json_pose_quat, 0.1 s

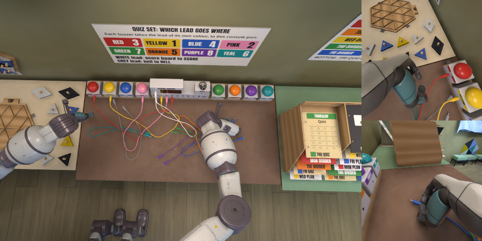R 728 -698 0, 34 -25 -90, -58 -82 1, 0, tips 24 42 134, 28 66 136, 9 56 79. L 735 84 98, 39 -48 -78, 3 -84 54, 10, tips 24 -36 133, 26 -80 135, 9 -54 93. Base. Camera 469 -406 1236, 22 0 -98, 3 -100 1
{"right": {"position": [0.728, -0.698, 0.000], "rotation": [0.070, 0.930, -0.295, 0.207], "gripper": 0.000, "thumb": [0.024, 0.042, 0.134], "index": [0.028, 0.066, 0.136], "middle": [0.009, 0.056, 0.079]}, "left": {"position": [0.735, 0.084, 0.098], "rotation": [0.271, 0.941, 0.069, 0.189], "gripper": 0.010, "thumb": [0.024, -0.036, 0.133], "index": [0.026, -0.080, 0.135], "middle": [0.009, -0.054, 0.093]}, "base": [0.000, 0.000, 0.000]}

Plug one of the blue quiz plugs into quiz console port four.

{"right": {"position": [0.727, -0.697, -0.004], "rotation": [0.070, 0.931, -0.291, 0.207], "thumb": [0.025, 0.048, 0.131], "index": [0.029, 0.062, 0.134]}, "left": {"index": [0.026, -0.081, 0.135]}}
